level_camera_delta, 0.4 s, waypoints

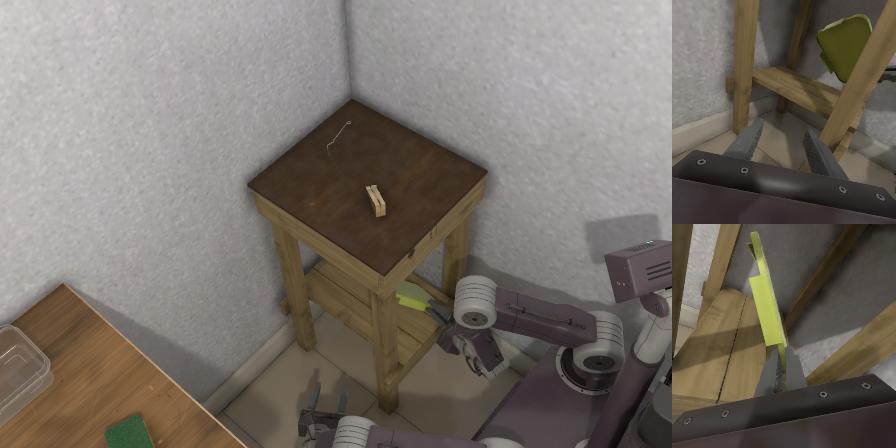R 129 1671 1077, -46 32 83, 49 -69 53, 7. L -144 1749 885, 16 31 94, 99 0 -17, 60. Camera 2053, -6 77 63, 100 8 0

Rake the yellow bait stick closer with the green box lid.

R493495486478512525498
